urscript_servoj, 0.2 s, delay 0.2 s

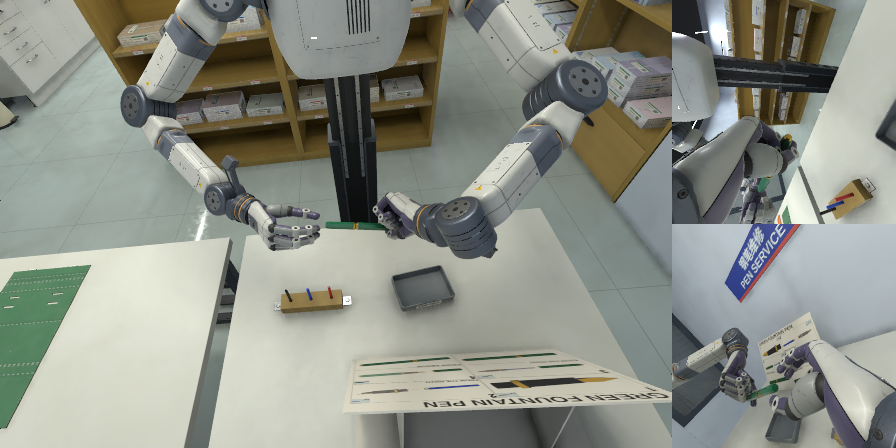R joints 6 53 -47 108 6 19 108, 429 -92 245, -2 98 -17, 98 5 18, 33, tips 15 23 125, 24 71 126, 6 71 125, -10 40 66, -21 39 59. L joints 56 30 -73 79 -63 91 26, 436 42 205, -7 -68 -73, 100 -6 -4, 0, tips 36 -60 113, 21 -42 66, 5 -40 64, -10 -37 59, -22 -37 55. Torso joints 908. Base. Camera 863 4 755, -64 -7 -76, 2 99 -11
servoj([0.1053, 0.9337, -0.8158, 1.8827, 0.1062, 0.3371, 1.8912]) # right
rq_move(167) # right
set_thumb([0.015, 0.023, 0.125]) # right
set_index([0.024, 0.071, 0.126]) # right
set_middle([0.006, 0.071, 0.125]) # right
set_ring([-0.010, 0.040, 0.066]) # right
set_little([-0.021, 0.039, 0.059]) # right
servoj([0.9705, 0.5175, -1.2770, 1.3819, -1.0962, 1.5835, 0.4469]) # left
rq_move(255) # left
set_thumb([0.036, -0.060, 0.113]) # left
set_index([0.021, -0.042, 0.066]) # left
set_middle([0.005, -0.040, 0.064]) # left
set_ring([-0.010, -0.037, 0.059]) # left
set_little([-0.022, -0.037, 0.055]) # left
set_torso([0.908])
set_base([0.000, 0.000, 0.0000])

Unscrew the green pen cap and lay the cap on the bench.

servoj([0.0871, 0.9197, -0.7988, 1.8674, 0.1123, 0.3584, 1.8797]) # right
set_thumb([0.015, 0.022, 0.124]) # right
set_index([0.024, 0.072, 0.126]) # right
set_ring([-0.010, 0.040, 0.065]) # right
servoj([0.9899, 0.5129, -1.2877, 1.3891, -1.1052, 1.5901, 0.4853]) # left
set_thumb([0.031, -0.078, 0.100]) # left
set_index([0.020, -0.040, 0.065]) # left
set_ring([-0.009, -0.037, 0.059]) # left
set_base([0.000, 0.000, 0.0001])
